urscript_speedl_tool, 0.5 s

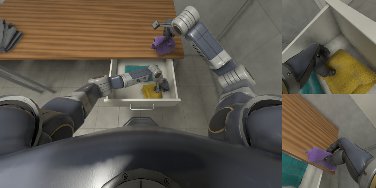R 143 422 512, 0 98 17, 0 -17 98, 6, tips 16 33 125, 22 54 126, 5 53 126, -13 49 122, -28 50 110. L 146 717 309, -21 98 -1, -98 -21 0, 62, tips 15 -8 124, 21 -86 125, 4 -86 126, -12 -86 122, -27 -88 110. Base. Head 0 69. Camera 1378, 0 93 36, 100 0 0

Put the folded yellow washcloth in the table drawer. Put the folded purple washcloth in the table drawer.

speedl(in_tool([0.000, 0.000, 0.000, 0.00, 0.00, 0.00]), a=5) # right
rq_move(254) # right
set_thumb([0.000, 0.000, 0.000]) # right
set_index([0.000, 0.000, 0.000]) # right
set_middle([0.000, 0.000, 0.000]) # right
set_ring([0.000, 0.000, 0.000]) # right
set_little([0.000, 0.000, 0.000]) # right
speedl(in_tool([0.002, 0.030, -0.115, 0.08, -0.01, -0.02]), a=5) # left
rq_move(90) # left
set_thumb([0.000, 0.000, 0.000]) # left
set_index([0.000, 0.000, 0.000]) # left
set_middle([0.000, 0.000, 0.000]) # left
set_ring([0.000, 0.000, 0.000]) # left
set_little([0.000, 0.000, 0.000]) # left
set_base([0.000, 0.000, 0.000])
set_head([0.00, 0.00])
